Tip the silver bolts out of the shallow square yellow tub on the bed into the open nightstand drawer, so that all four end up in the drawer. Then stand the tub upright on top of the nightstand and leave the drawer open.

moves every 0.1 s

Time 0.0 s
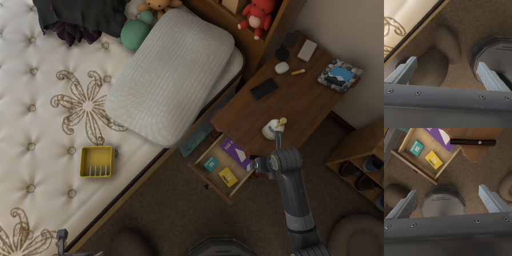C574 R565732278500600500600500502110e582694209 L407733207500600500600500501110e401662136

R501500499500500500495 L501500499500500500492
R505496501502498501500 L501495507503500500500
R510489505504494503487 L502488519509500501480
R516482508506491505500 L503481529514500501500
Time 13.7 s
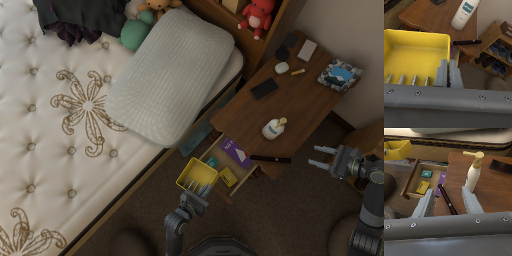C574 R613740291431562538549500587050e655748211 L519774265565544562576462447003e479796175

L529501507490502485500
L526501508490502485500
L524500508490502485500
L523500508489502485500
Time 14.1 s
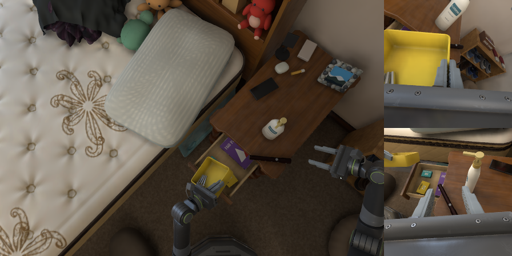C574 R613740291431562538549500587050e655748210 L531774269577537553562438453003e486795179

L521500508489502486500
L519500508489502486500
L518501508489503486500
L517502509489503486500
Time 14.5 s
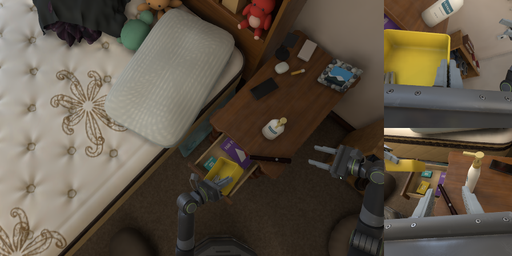C574 R613740291431562538549500587050e655748210 L541774272586527544545418463003e489793184

L516503509488502487500
L514504509488502487500
L512505509488503487500
L509508509488503487500
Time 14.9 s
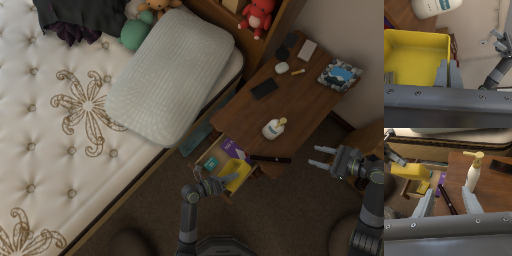C574 R613740291431562538549500587050e655748210 L547776277592516536525406479003e490791188

L507509509488503487500
L505510509489503487500
L502509509489502488500
L500509509489502489500
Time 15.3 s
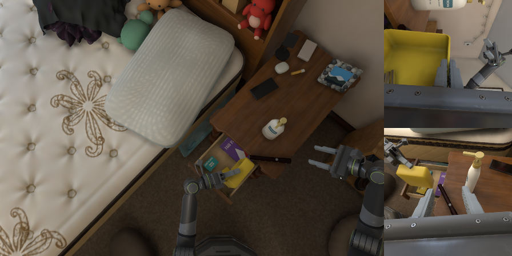C574 R613740291431562538549500587050e655748210 L550780281595505530507400493003e489789193

L499507509490502489500
L497507509490502489500
L495506509490502490500
L492505508490502490500
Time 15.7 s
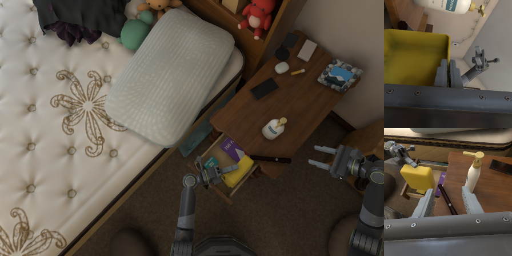C574 R613740291431562538549500587050e655748210 L549783286596492527489401512003e487786198

L489504508490501490500
L489505509490501491500
L490505509490502491500
L490506509490502491500
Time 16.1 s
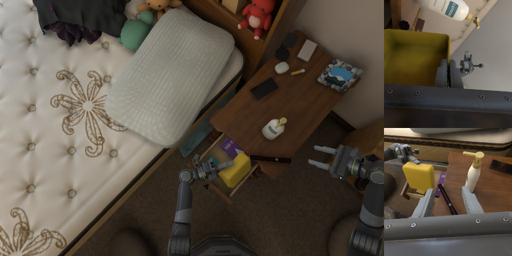C574 R613740291431562538549500587050e655748210 L545785290595482527475407527003e484782204

L490506509489502492500
L490503509489501492500
L490501509489501492500
L491500510489501493500
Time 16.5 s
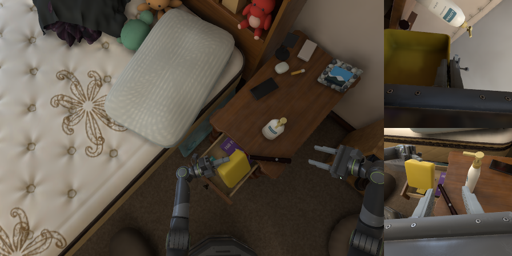C574 R613740291431562538549500587050e655748210 L540787294593475528465417543003e483777210

L492499509491500495500
L495499505495500497500
hold
hold
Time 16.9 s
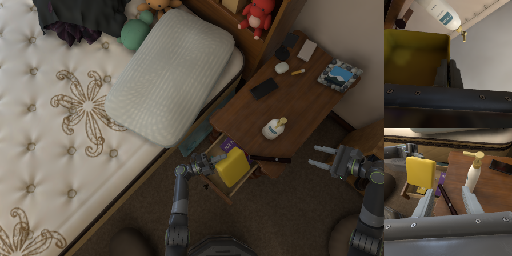C574 R613740291431562538549500587050e655748210 L538786297592473530461423550003e483774213

hold
L493492497504500497500
L488483495509500495500
L491482493515500497500
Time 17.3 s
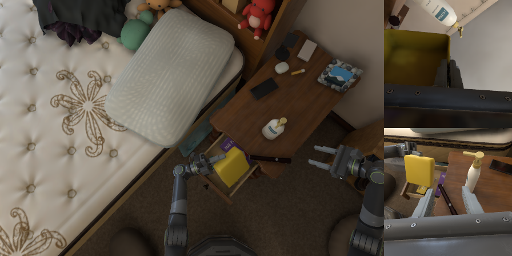C574 R613740291431562538549500587050e655748210 L536783296590468528458421545003e481774213

L497484491518500499500
L502486490519500501500
L505488489519501502500
L509489487519502502500
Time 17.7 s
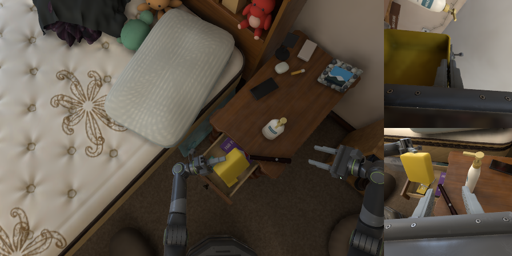C574 R613740291431562538549500587050e655748210 L536777292591462518459411521003e481773214

L512490487519502502500
L514491487519502502500
L514492487518502502500
L514492487518502502500
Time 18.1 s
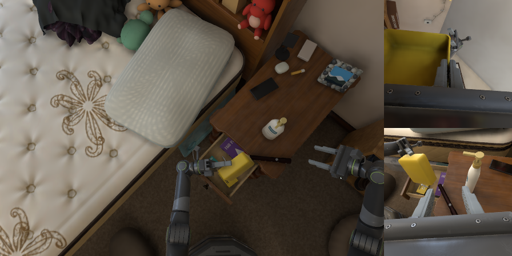C574 R613740291431562538549500587050e655748210 L542773287592462504462408496003e484772216

L515492488519503503500
L516493488519504504500
L515494488518504504500
L514494489518504503500
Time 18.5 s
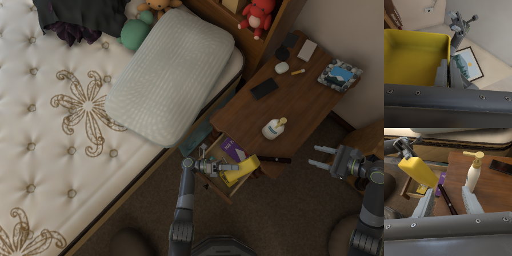C574 R613740291431562538549500587050e655748210 L549769282594468489466410472003e487768218

L514495490518504504500
L514495491518504504500
L513495491518505504500
L513495491518505504500
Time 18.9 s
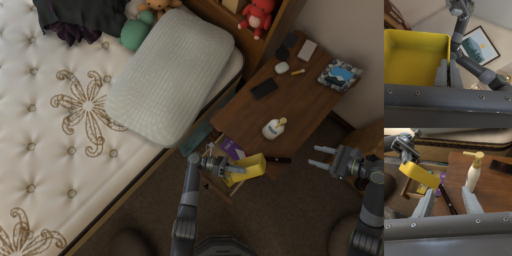C574 R613740291431562538549500587050e655748210 L555767278594478475468419450003e491764222

L513496491518505504500
L513496492518505504500
L513496493518505504500
L513496493518505504500
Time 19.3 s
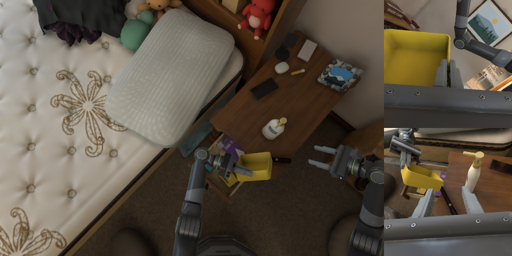C574 R613740291431562538549500587050e655748210 L561765275593492464468434432003e495759225

L513496493518505504500
L513497494518505504500
L513497494518506504500
L513497494518506504500
